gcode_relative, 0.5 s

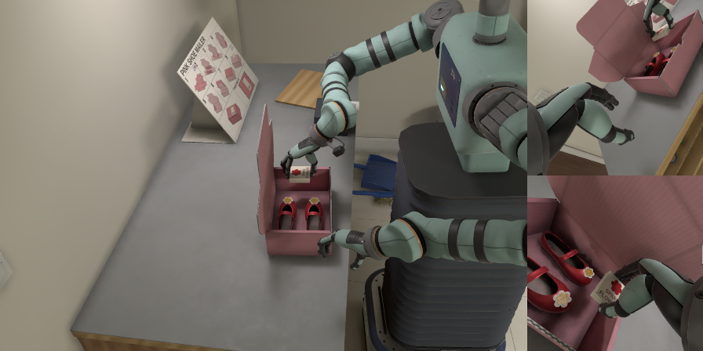R 445 47 102, 0 0 -100, 100 -2 0, 50, tips 12 12 105, 18 76 107, 4 74 105. L 359 368 136, 23 -11 -97, -87 41 -26, 50, tips 13 -8 104, 17 -71 106, 4 -71 105. Base. Camera 407 1034 937, 11 -76 -64, -99 -7 -8

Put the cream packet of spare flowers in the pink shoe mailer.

T1 G91 G1 X5.1 Y-0.3 Z-69.9 A0.0 B0.0 C0.0 S35.5
T2 G91 G1 X0.0 Y0.0 Z0.0 A0.0 B0.0 C0.0 S50.4
